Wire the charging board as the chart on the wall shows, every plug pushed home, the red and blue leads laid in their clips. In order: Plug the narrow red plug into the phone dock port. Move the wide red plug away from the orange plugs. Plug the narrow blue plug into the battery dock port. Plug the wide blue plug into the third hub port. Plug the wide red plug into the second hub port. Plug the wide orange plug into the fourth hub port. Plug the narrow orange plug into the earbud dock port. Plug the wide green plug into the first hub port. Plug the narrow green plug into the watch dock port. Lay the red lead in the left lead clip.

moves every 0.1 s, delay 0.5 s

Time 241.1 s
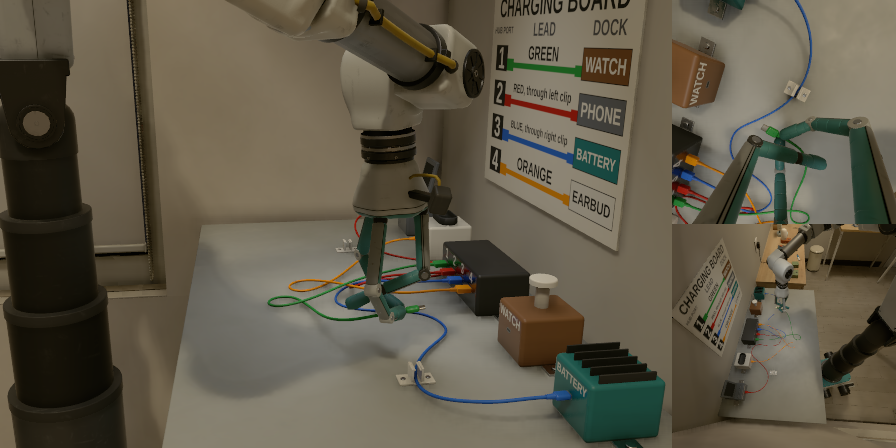C515 R518580429507600501401507490031t500553654i505498668m494497668e468474359

R511500502
R505499502
R501499502500500499500
hold
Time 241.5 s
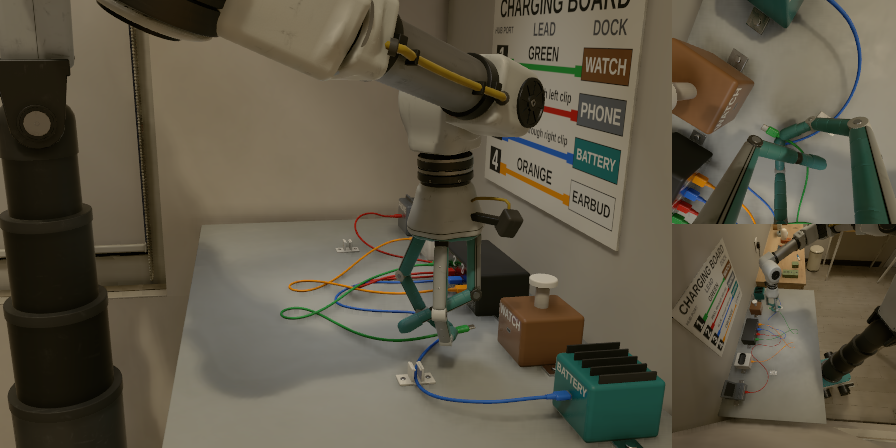C515 R531586428506600502402506479031t500553654i505498668m494497668e471482363

hold
R499498500
hold
hold
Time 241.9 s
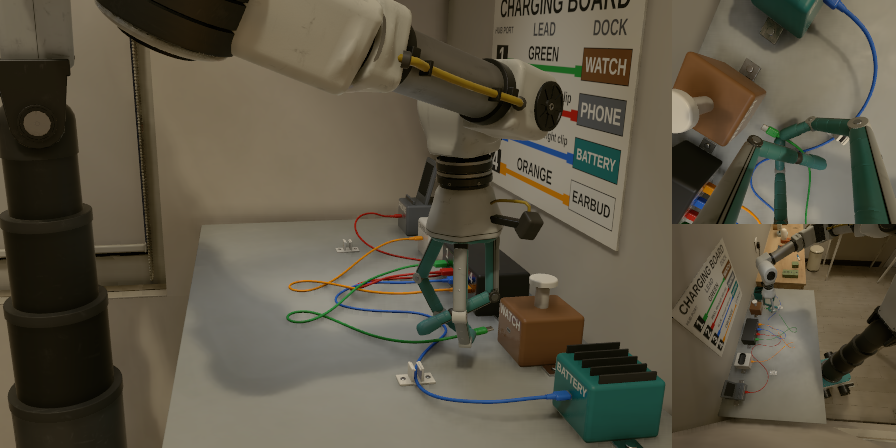C515 R536586429506600502402506479031t500553654i505498668m494497668e472486366

R501498501501500504500
R503499501502500508500
R507498502503500513500
R509498502503499514500
R507498503502499510500
R505498502
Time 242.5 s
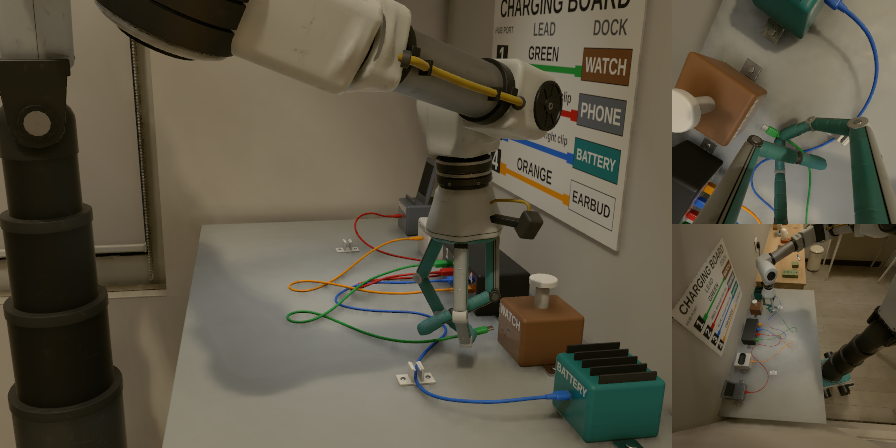C515 R536586429507600502403507479031t500553654i505498668m494497668e472485366

hold
hold
hold
R500500501500501500500
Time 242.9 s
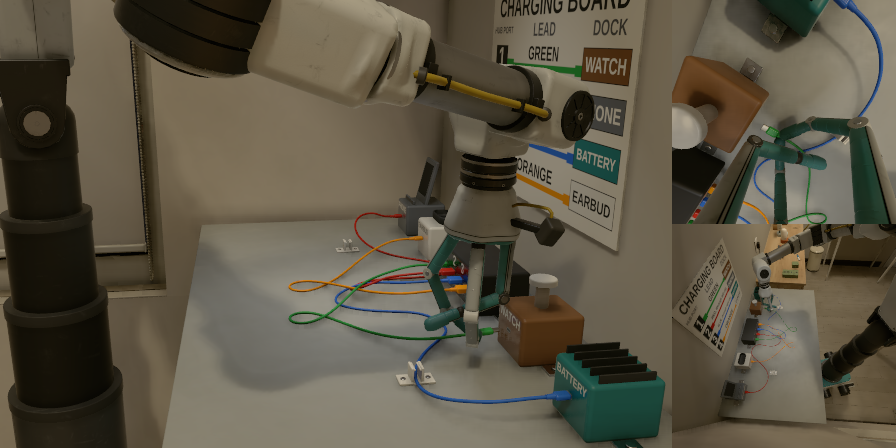C515 R537586429495600504402496479031t500553654i505498668m494497668e475489370

hold
R501499501
R502498501499501500500
R504498502
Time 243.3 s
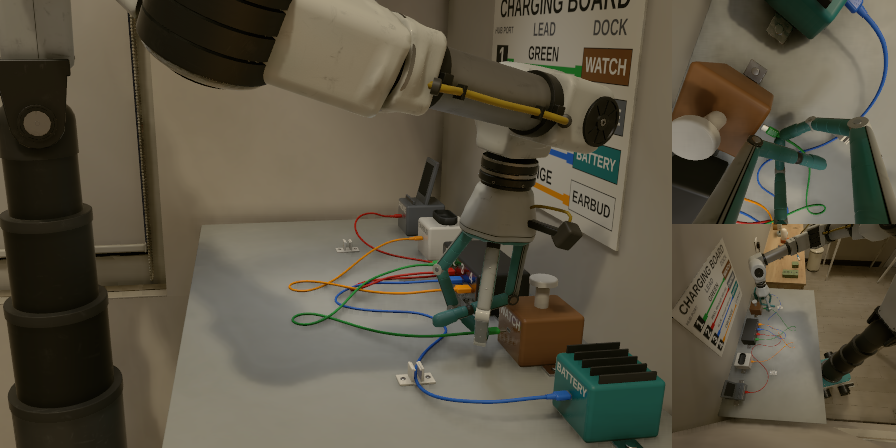C515 R538586429490599505403492478031t500553654i505498668m494497668e477491373

R504499502
R504499501500500499500
hold
hold
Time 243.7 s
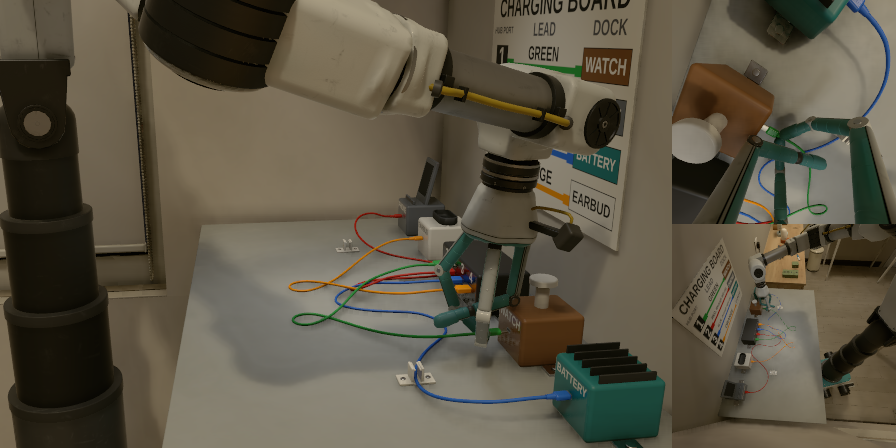C515 R539586430490599505403491479031t500553654i505498668m494497668e477491373

hold
R504496501501500496500i491498496m510498495
R507495501502500492500
R510494502503500488500
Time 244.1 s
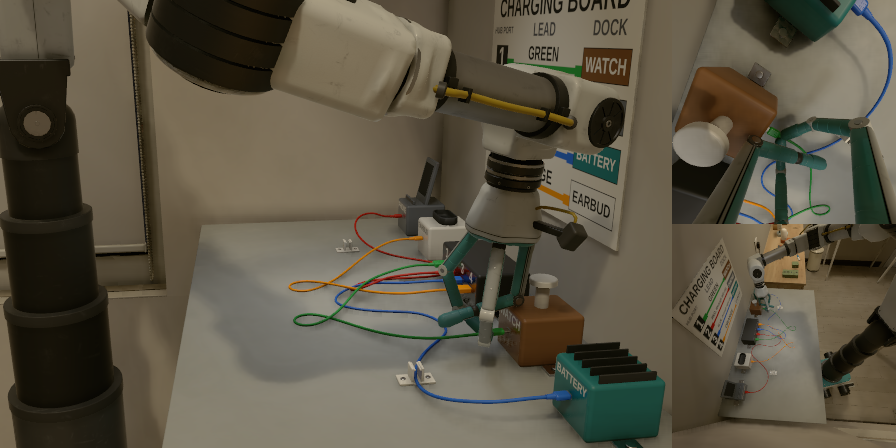C515 R540586430490599505403491480030t500553654i505499669m494499669e478492374

R511494502503500487500
R512494502503500490500i492494494
R513495501502500493500i495495497m506496496
R511495501
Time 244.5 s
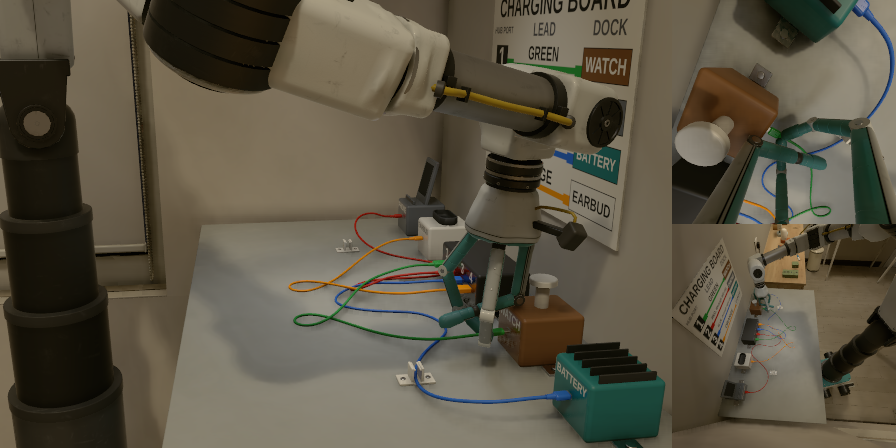C515 R541586430492600505402494479030t500553654i505500669m494500669e478491374

R509496501
R503497501
R498499500
R497499500
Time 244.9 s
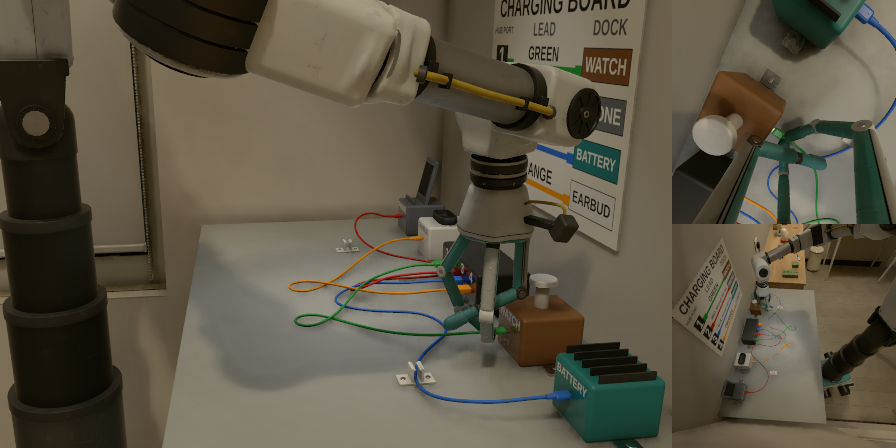C515 R543585431505600508402506479033t500553654i505505670m493504671e475489370

hold
hold
Ri495495497
hold
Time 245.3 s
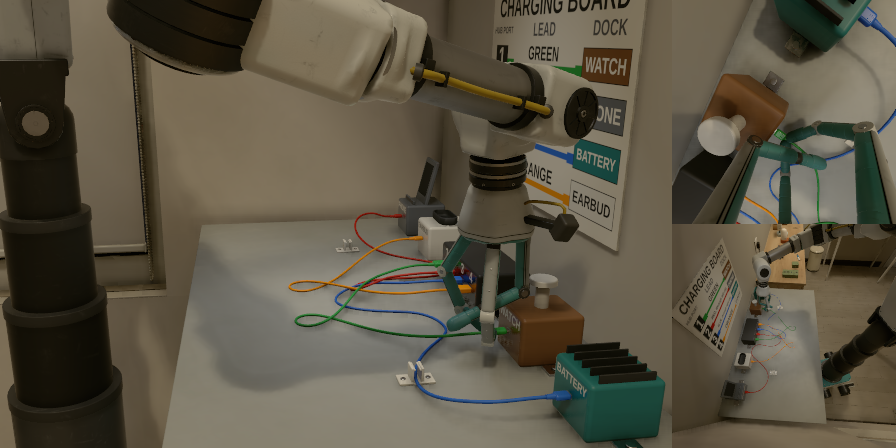C515 R544585431507599509403509479035t500553654i504507671m492506671e474488369

Ri497497498m504498498
R505496501
R508495501
R511494502
R512493502
hold
Ri498495498m503497498
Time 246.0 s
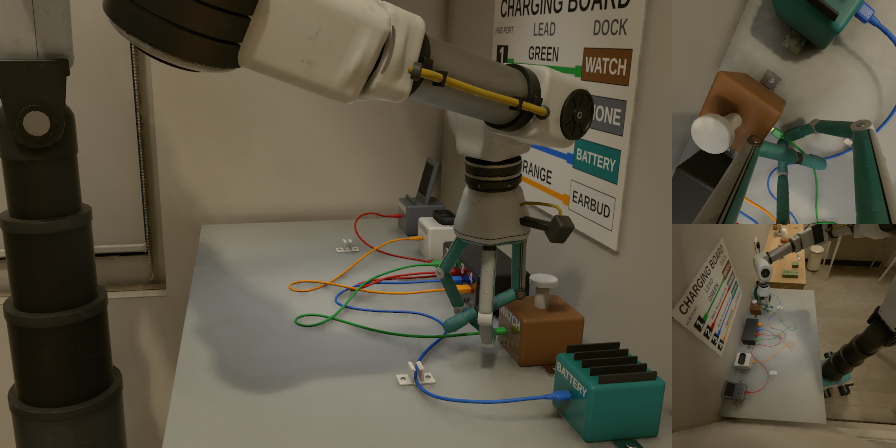C515 R543586431507599509403509479032t500553654i505504670m492503670e473488368

R500498500
R495501499t500498502
R493501499
hold
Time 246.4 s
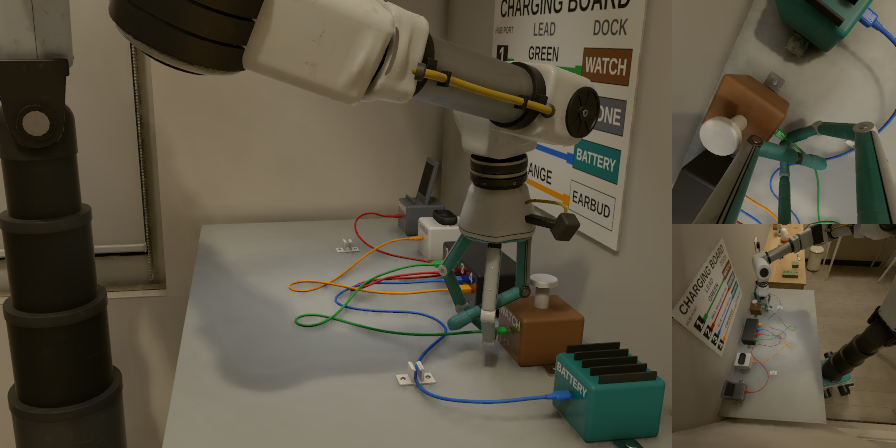C515 R545585431507599509403509479036t500553654i505508671m491506671e474488369

Rt500501500i499501500m502500500
hold
hold
Rt500500499i504502502m496502502
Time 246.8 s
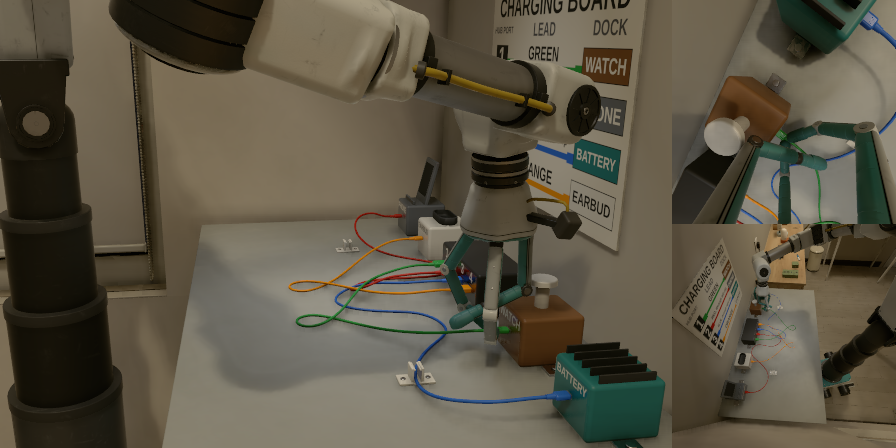C515 R545585431508599509403509479035t500553654i505508671m491506671e474488369

hold
hold
Ri504501502m497502502
Ri504501502m497503502
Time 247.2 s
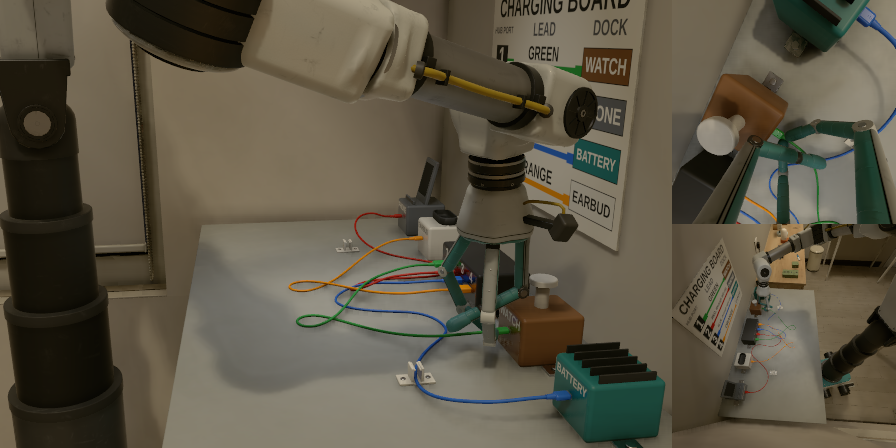C515 R544585431507599509403509479034t500553655i505505671m492503671e474487368

Ri504501502m497503502
Ri504501502m497503502
Ri504502502m497503502
Ri504502502m496502502
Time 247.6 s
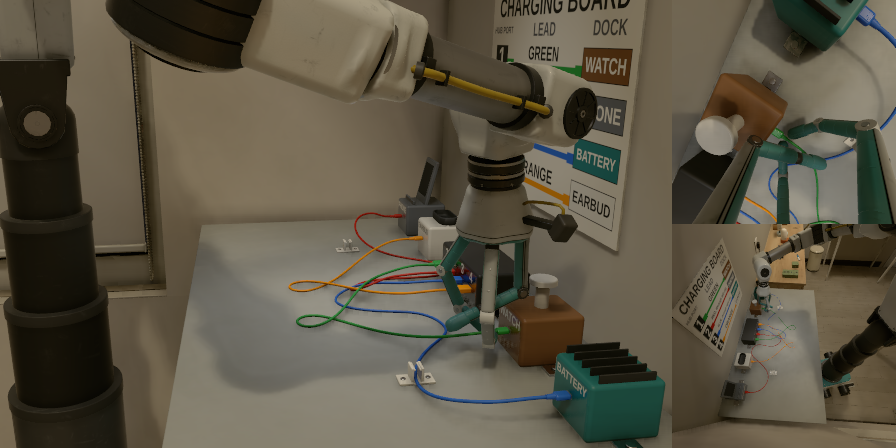C515 R544585431507599509403509479039t500553654i509507673m488505673e474488368

Ri504502502m496502502
Ri504502502m496502502
Ri504502502m496502502
Ri504502501m496502501
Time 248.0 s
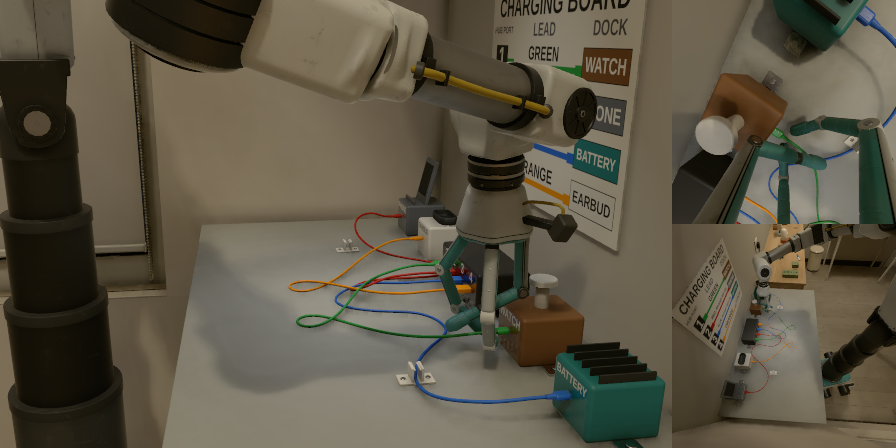C515 R544585431507599509403509479045t500553654i514508675m484509676e474488368

R499499501499501499500i507504502m493505502
R498501501496505496500i507504502m493505502
R498502501493508494500i507504502m493505502
R498501501494507494500i508504502m492504502
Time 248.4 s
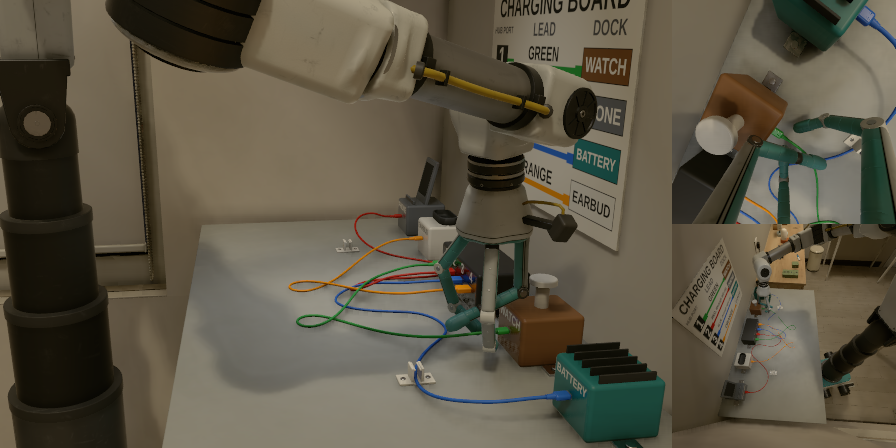C515 R544585431507599509403509479053t500553654i519511678m480511678e474487368

Ri508504502m492504502
Ri508505502m492504502
R499499500i508505501m492505501
Ri508505501m492505501
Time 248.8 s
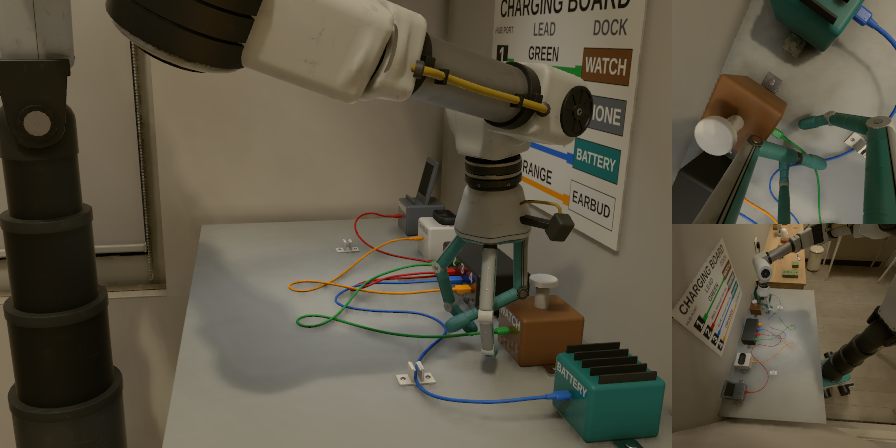C515 R544586430509599506402511482064t500553654i526515680m472516681e474488368

Ri497498502m503498502
Ri497498502m503498502
Ri492496498m507496499
Ri492496498m508496498
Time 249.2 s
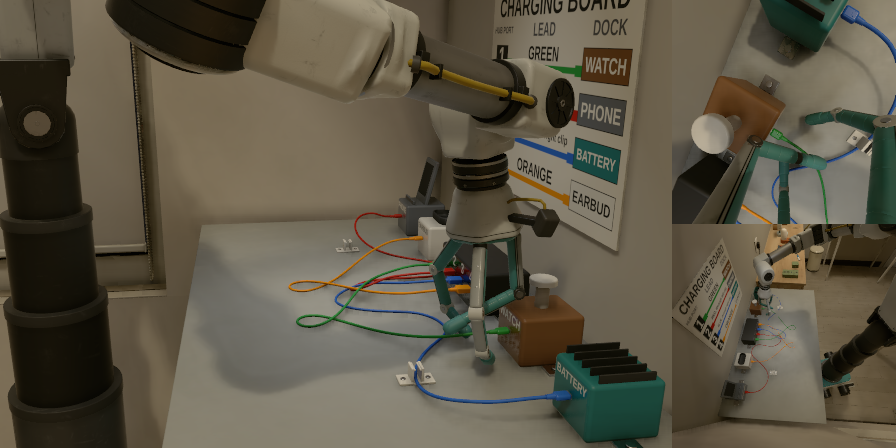C515 R544586430514599502402514486079t500553654i536521683m463521683e474488368

Ri492496498m508496498
Ri492495498m508496498
Ri493495498m507495498
Ri493495498m507495498
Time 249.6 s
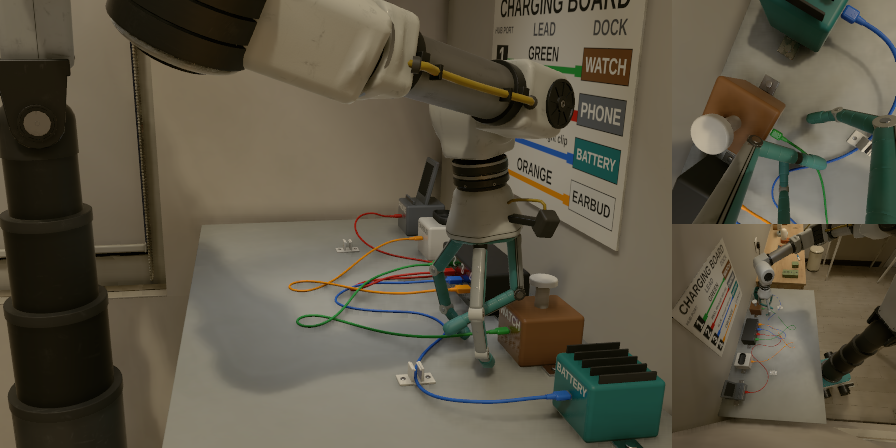C515 R544586430514599502402514486080t500553654i536521685m462522685e474488368

Ri493496497m507495497
Ri492496497m508496497
Ri493496497m507496497
Ri493496497m507496497
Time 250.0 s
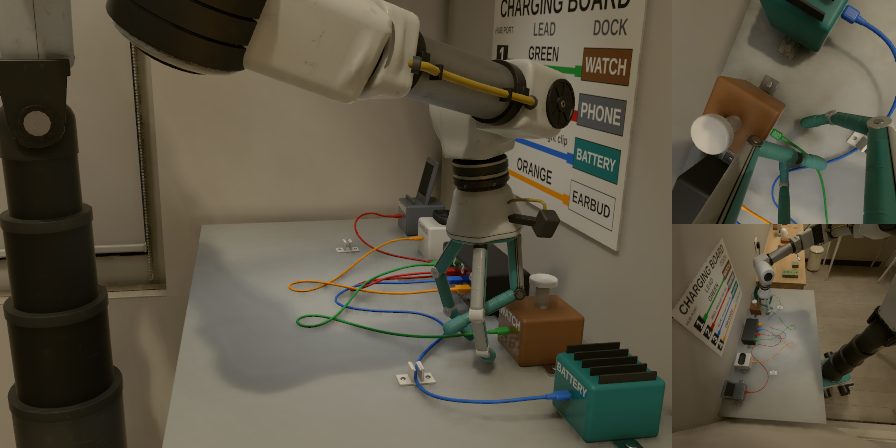C515 R544586430514599502402514486065t500553654i527515681m471517682e474488368

Ri493496497m507496497
Ri493496496m507496496
Ri493496496m507496496
R498495500i493496496m507496496
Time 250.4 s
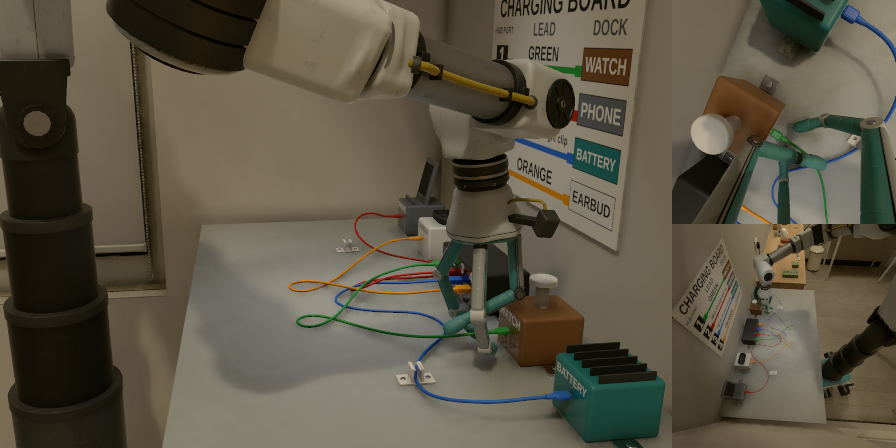C515 R544586430514599502402514486051t500553654i518510678m481511679e474488368

R497492500i493496496m507496496
R498492499i493497496m507497496
R498494500
hold
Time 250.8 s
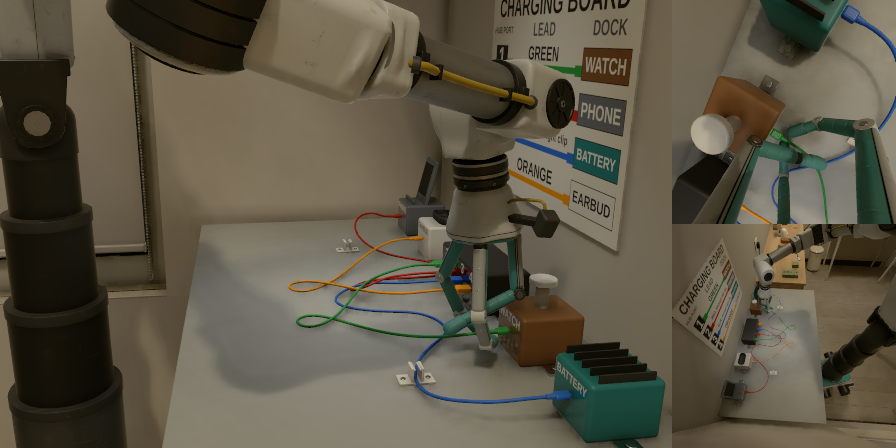C515 R544586430514599502402514486038t500553654i509505674m489506674e474488368

hold
hold
R499499501
R499501501
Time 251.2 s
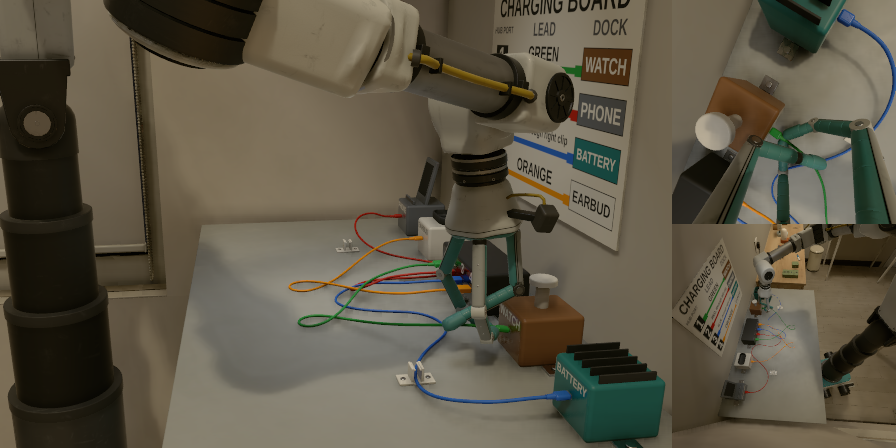C515 R544585430514599502402514486032t500553654i505502672m492503672e474487368

R499502501
R499502500
hold
hold
R499499501
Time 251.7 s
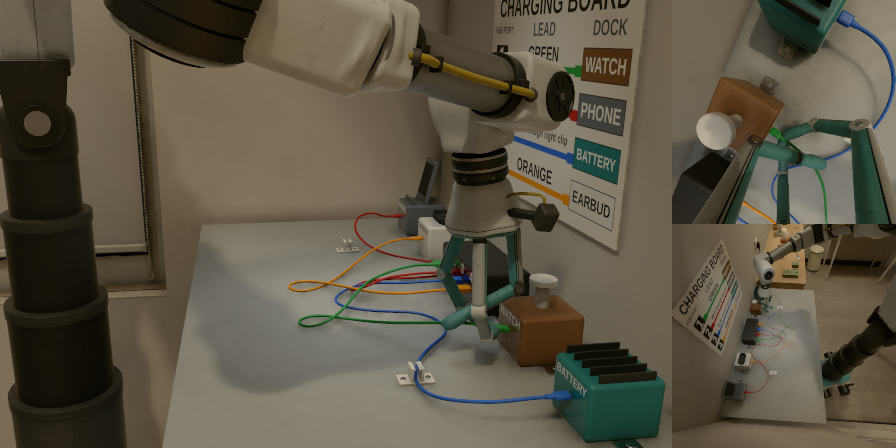C515 R544585430514599502402514486032t500553654i505502672m492503672e474487368

hold
hold
hold
hold
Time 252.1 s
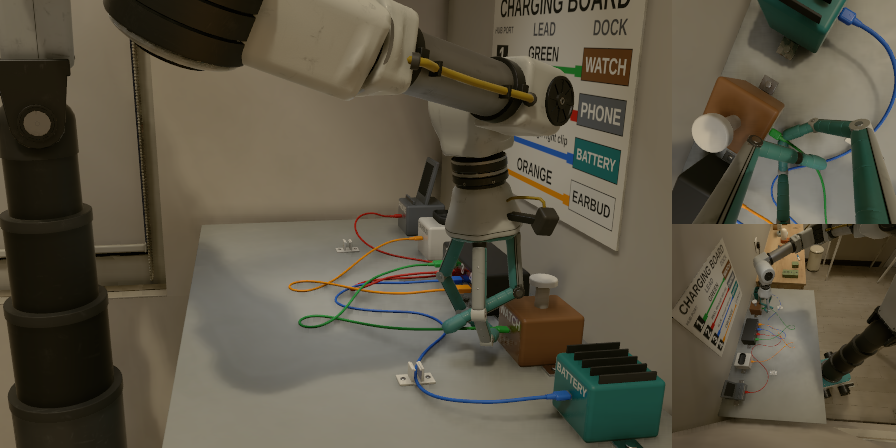C515 R544586430514599502402514486032t500553654i505502671m492503672e473487368

R499498501
hold
hold
R502498501i496499498m504499498
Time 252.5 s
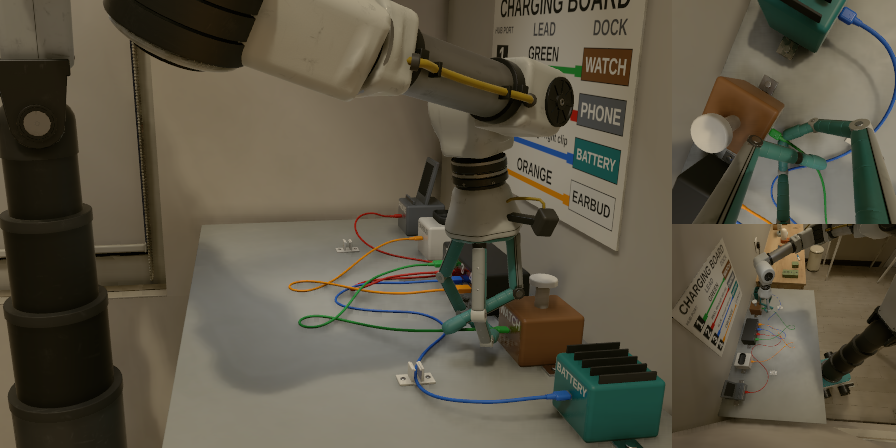C515 R544586430514599502402514486032t500553654i505502671m492503672e473487368

R504499502
R506499502
R507499502i496498498
R508498501i497496498m503497498
R508497501i499497499m502497499
R507497501
R505497501
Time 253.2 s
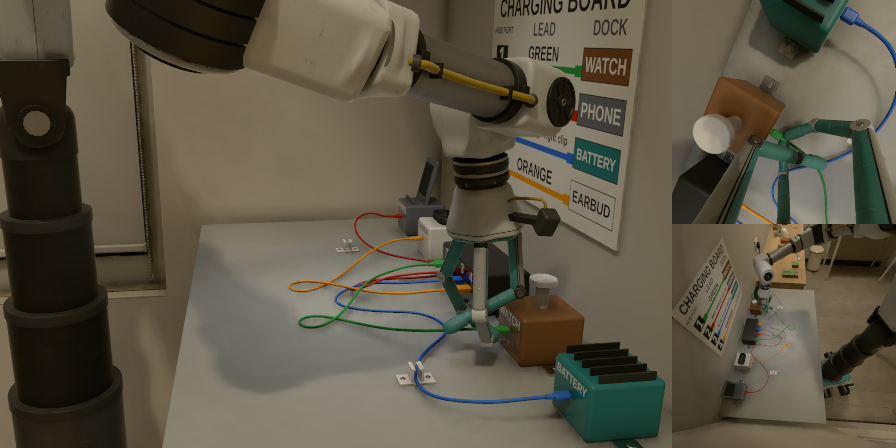C515 R544586430514599502402514486033t500553654i505503672m492504672e474488368

R499498500
R495498500
R494498500
R496498500
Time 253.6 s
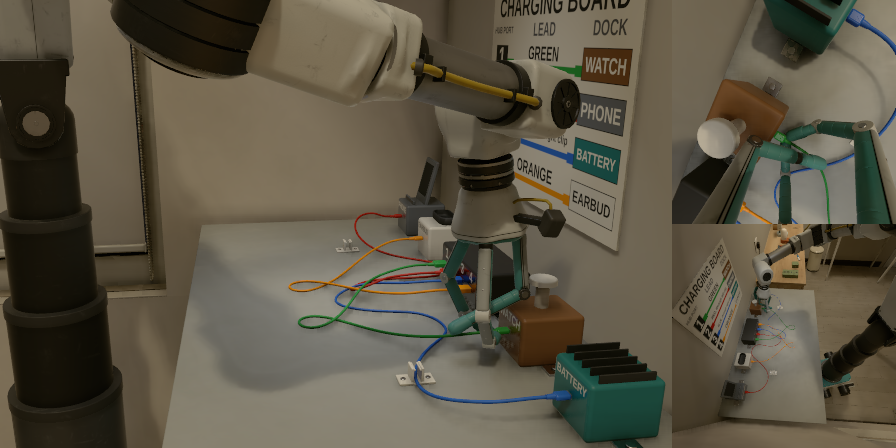C515 R546586430514599502402514486036t500553654i506507672m492507673e474489369

Ri497498498
Rm503499499
hold
Ri504502502m496502502
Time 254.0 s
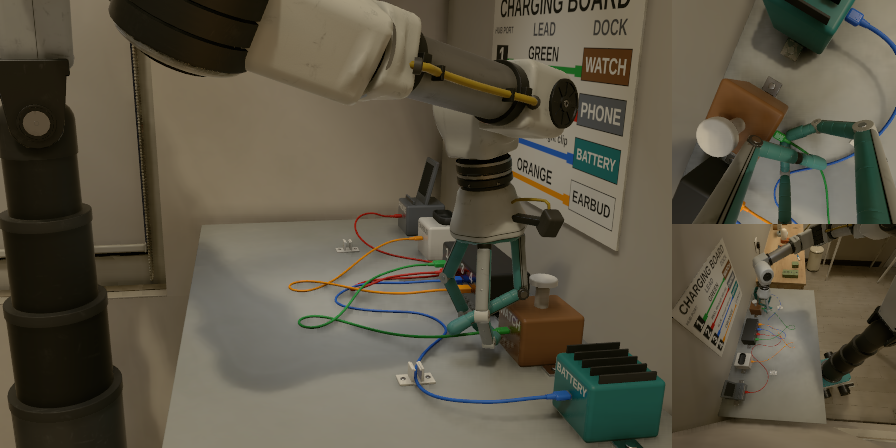C515 R545586430514599502402514486034t500553654i507505672m492505673e474488369

Rm497501501
Rm496502502
Ri504502502m496502502
Ri504502502m497502502
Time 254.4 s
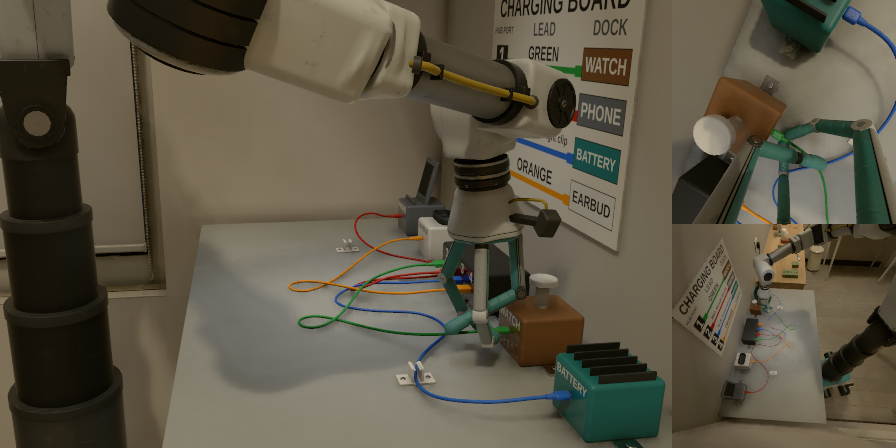C515 R545586430514599502402514486033t500553654i506504672m492504673e474488369

Ri504502502m497503502
Ri504502502m497503502
Ri504502502m496502502
Ri504502502m496502502
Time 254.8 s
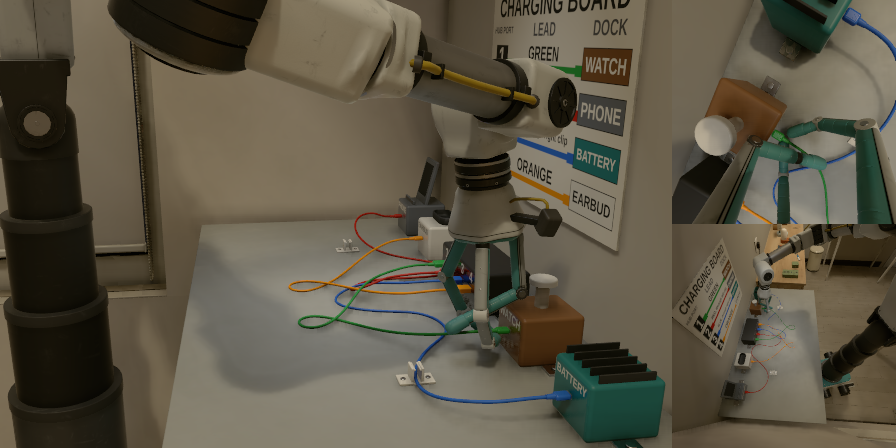C515 R545586430514599502402514486039t500553654i510506674m489506674e474488369

Ri504502502m496502502
Ri504503502m496502502
Ri504503501m496502501
Ri504503501m496502501
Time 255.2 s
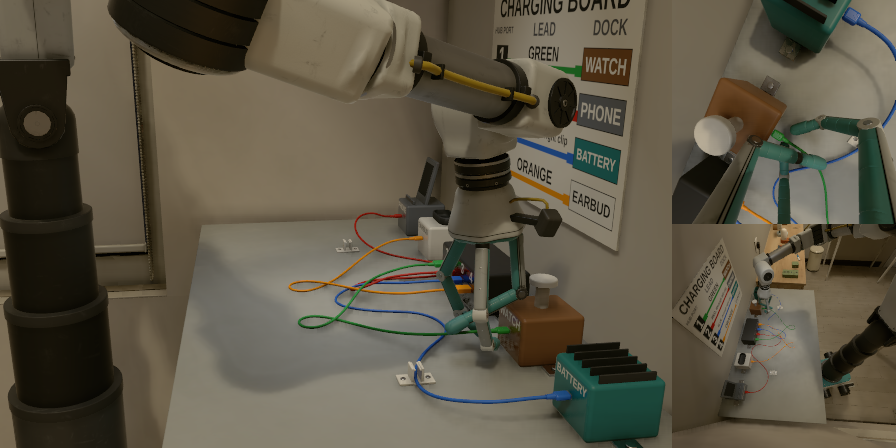C515 R545586430514599502402514486046t500553654i515508676m485509677e474488369

Ri504502501m496503501
R498498500t500484507i507504494m493504494
R494493500t500451514i500500488m500501487
R488486499t500435512i495497489m505497489
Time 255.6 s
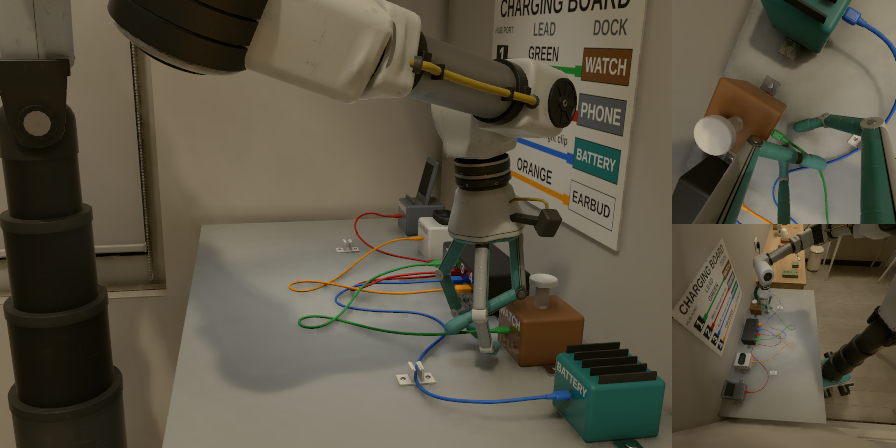C515 R545586430514599502402514486053t500553654i520511679m480511679e474488369

R481470502500502499500i492496495m508496494
R481452509501504499500t500466505i493496499m508495499
R482449528500510500500
R469477545499517506500i495497500m505497500
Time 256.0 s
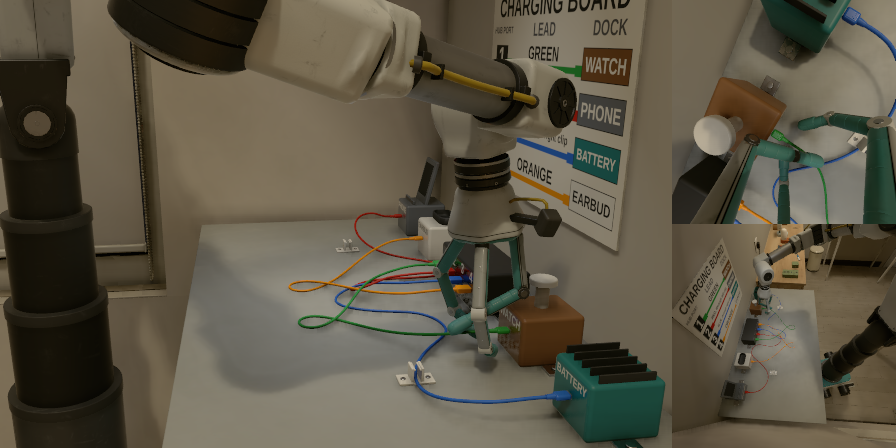C515 R544586430514599502402514486056t500544658i525515676m474515677e474488369

R473487561500523506500t500503499i498499499m501499499
R476493567500525506500t500506497i494496496m506497496
R479496570501526506500t500501499i498499499m502499499
R479497570501526505500t500497501i499500501m501500501
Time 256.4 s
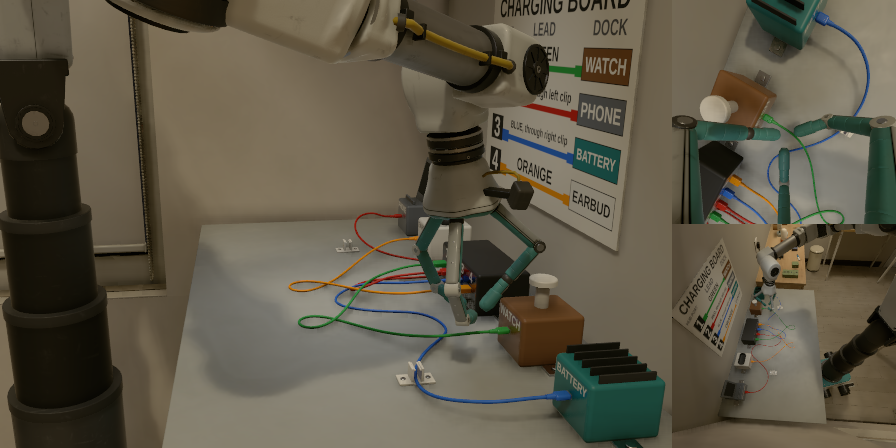C515 R537577431516599502402516489023t500486667i517510668m483510668e472481363

R479497571501527504500
R479497571501527504500i501500501
R479497572502527504500
R479496572502527504500e513525558
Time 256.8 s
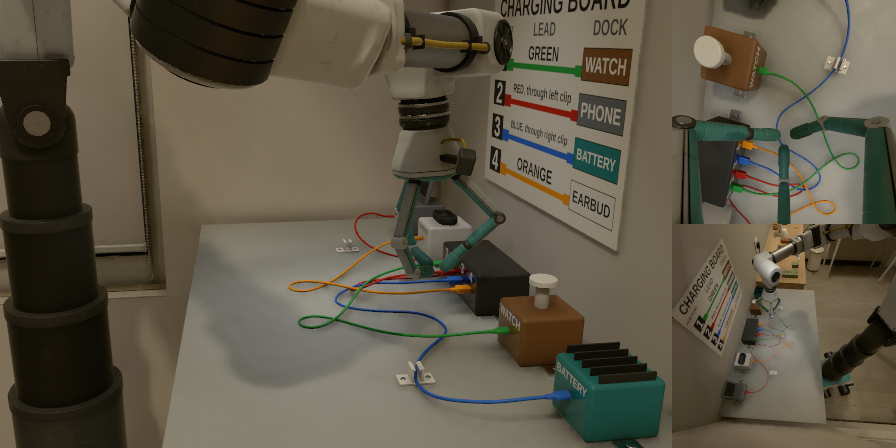C515 R528573450509600499401509514012t500490666i512507665m488507665e476490372

R478497572503527504500e514517557
R479496573503527503500e517508554
R479497573504528503500e513507555
R479497574504528503500e512503554
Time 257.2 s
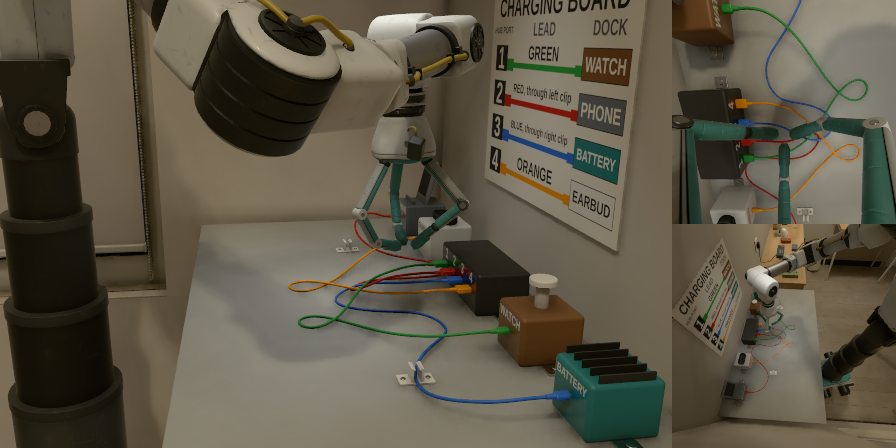C515 R521572474503600498411504545016t500486667i512507667m488507667e483505391

R481501573504527503500e506505555
R486506572505525502500
R494514564505520502500
R500519553504515501500
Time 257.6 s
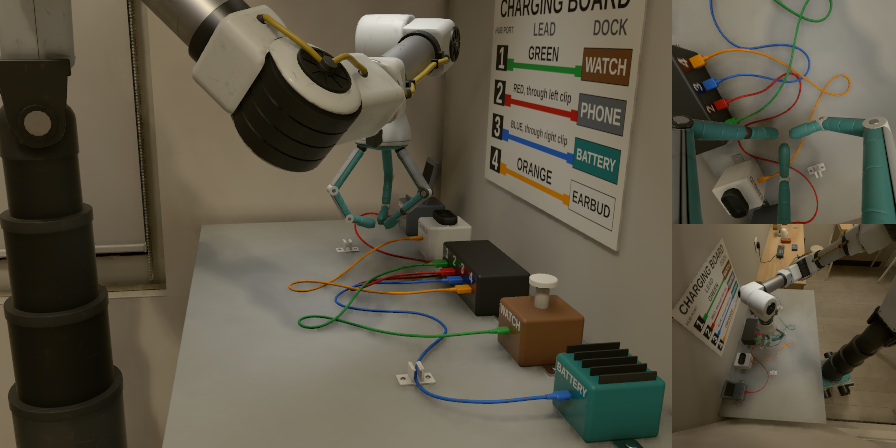C515 R514572499499600501429499571016t500486667i513507667m488507667e487513412

R504518537503509501500
R503513524502506500500
R502506512
hold
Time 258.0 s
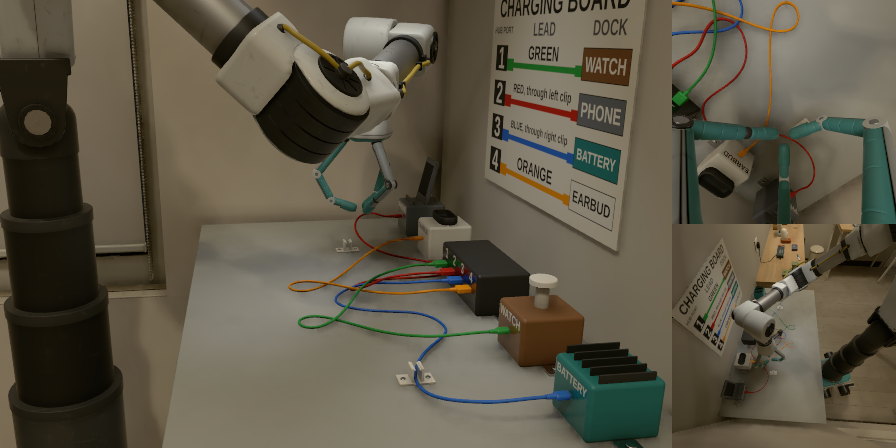C515 R508573524497600506455493589016t500486667i513507667m488507667e490514432

hold
hold
hold
Rt500507506
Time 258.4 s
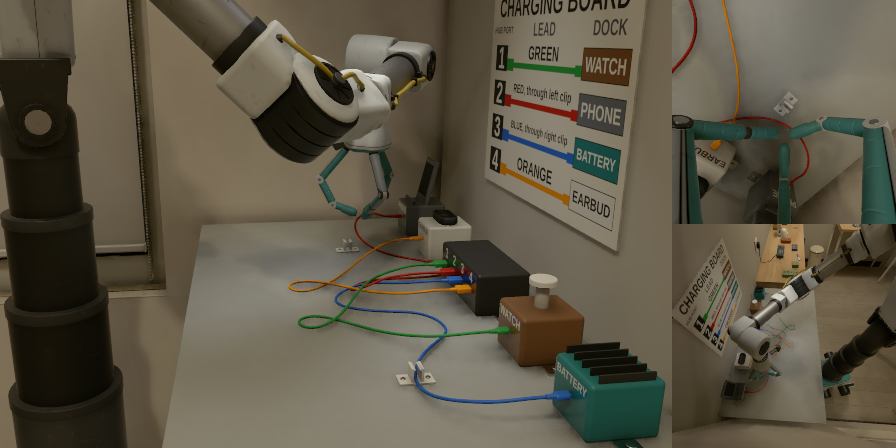C515 R509579537496599509466490593016t500486667i513507667m488507667e488517445

hold
Rt500507505
Rt500507505
Rt500507505
Rt500507504
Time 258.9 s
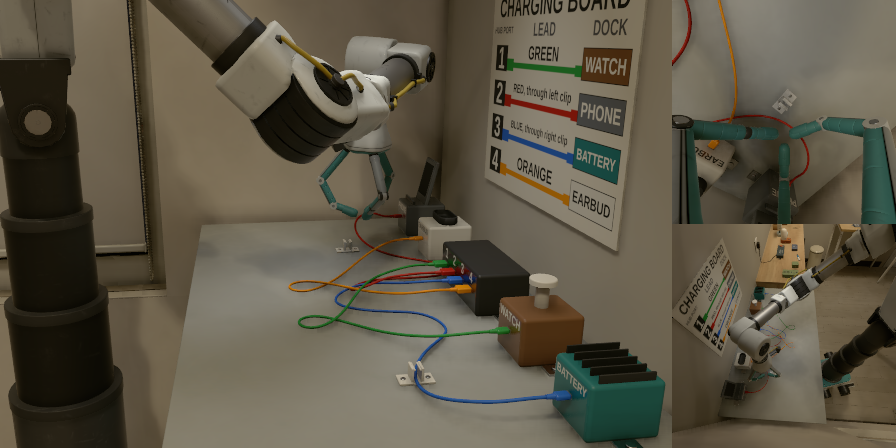C515 R509579538496599510466490594016t500486667i513507667m488507667e488517445

Rt500509502
Rt500511500
Rt500512498
Rt500514496
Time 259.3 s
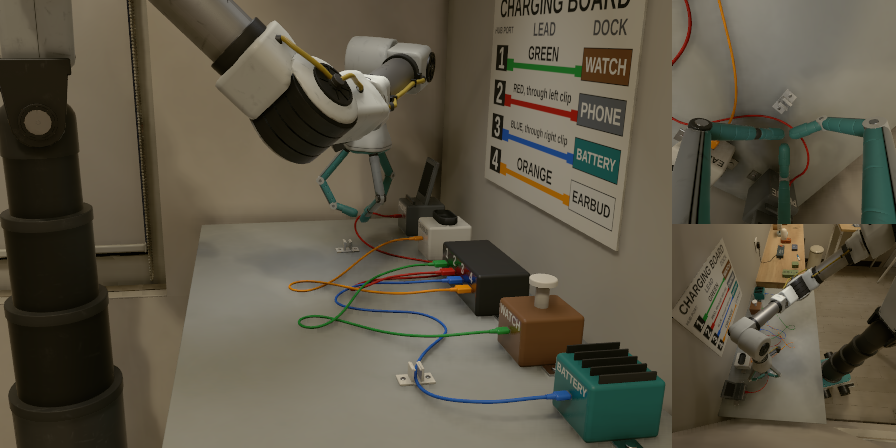C515 R509579538496599510466490594009t500496676i513507667m488507667e488517445

Rt500514495
Rt500514494
Rt500514493
Rt500514492
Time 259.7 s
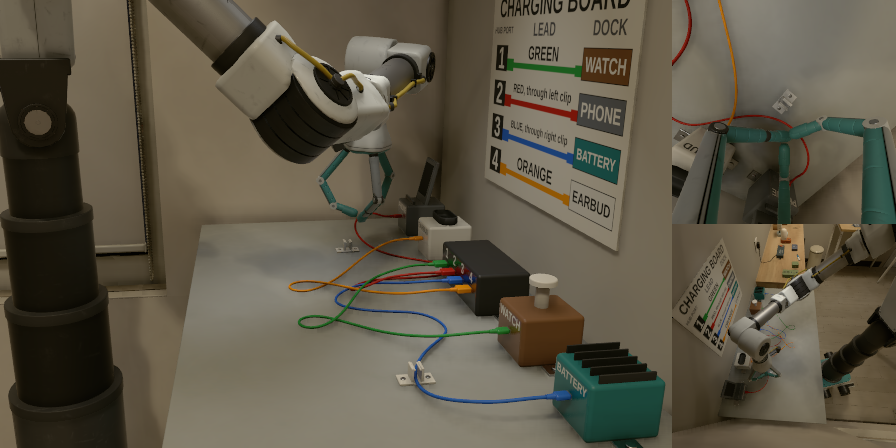C515 R509579538496599510466490594012t500508679i513507667m488507667e488517445

R499501500t500514492
R498502499t500513491
R498505498t500513491
R498508497t500511491
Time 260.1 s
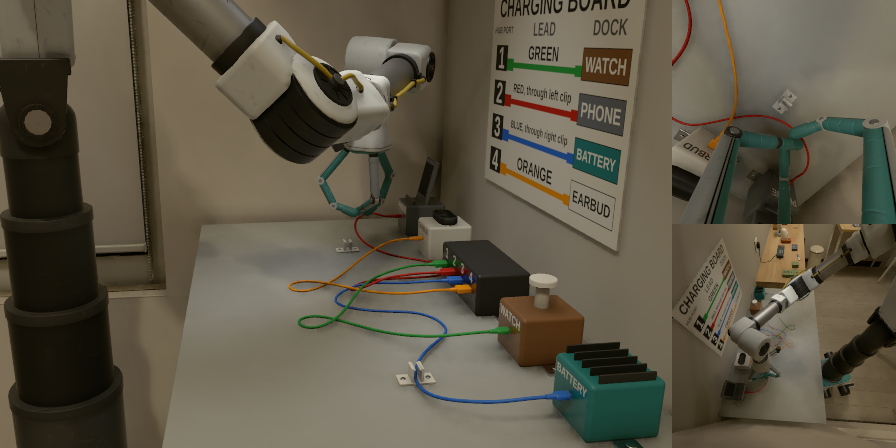C515 R509579538496599510466490594024t500526672i513507667m488508667e488517445

R498510497t500507495
R497511497
R497511498
R498512498
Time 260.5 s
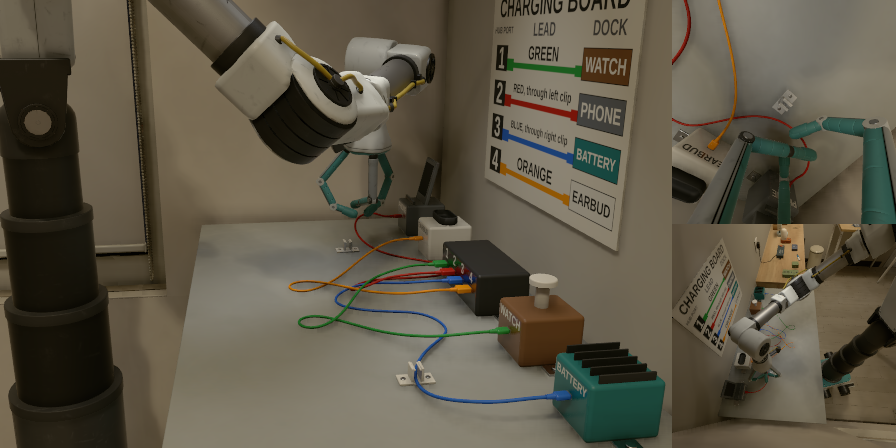C515 R509580538496599510466490594036t500544661i513507667m488508667e488517445

R499511499
R499511499
R499510500
R498510500
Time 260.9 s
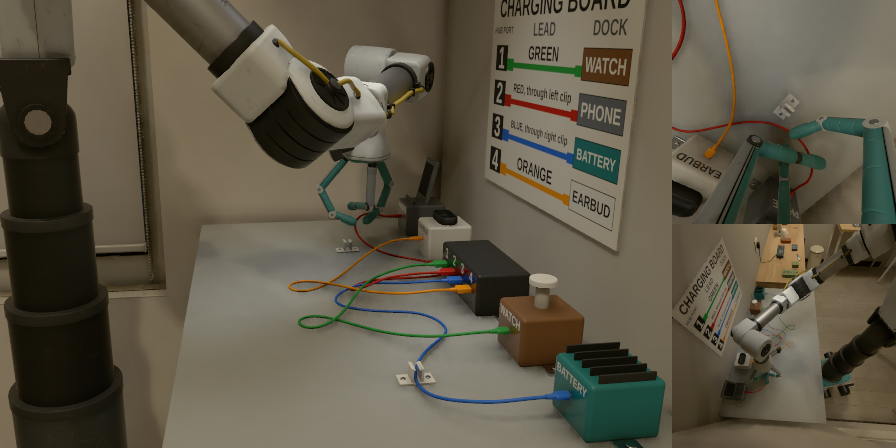C515 R509583537496599510466490594042t500553654i513507667m488508667e487518444

R498507500
R499505500
hold
R499500501
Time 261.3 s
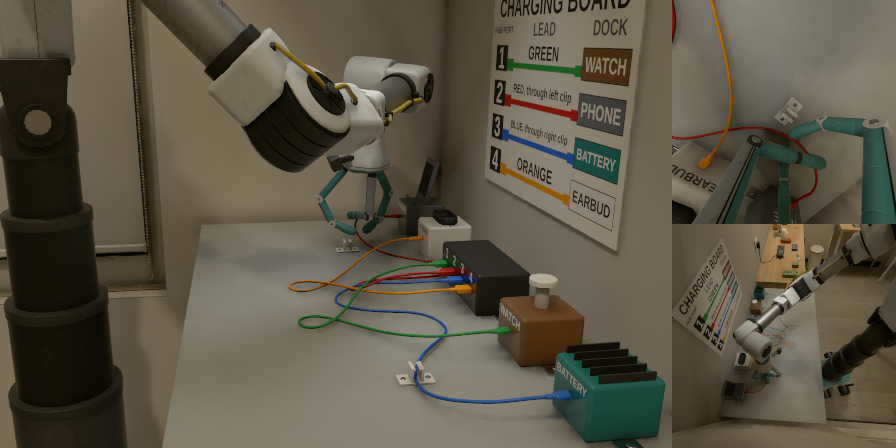C515 R509587536496599510466490594042t500553654i513507667m488508667e486519443

hold
hold
Ri491495505m508495505
Ri485492492m514491492
